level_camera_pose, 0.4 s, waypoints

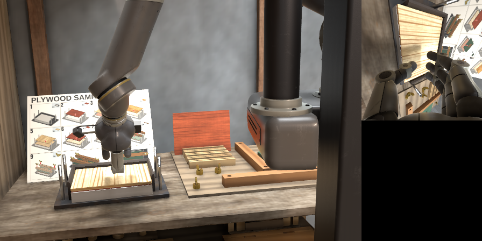R -188 324 1007, -12 79 60, -14 -61 78, 22, tips 0 -24 176, 30 21 178, 0 21 178, -30 21 178. Base. Camera 1265, -1 21 98, 100 3 0
R453581502488579560486439578022t500500500i500500500m500500500r500500500 B500500500

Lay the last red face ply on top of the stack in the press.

R466573522488579561486438577017t500502500i500499500m500500499 B501500500
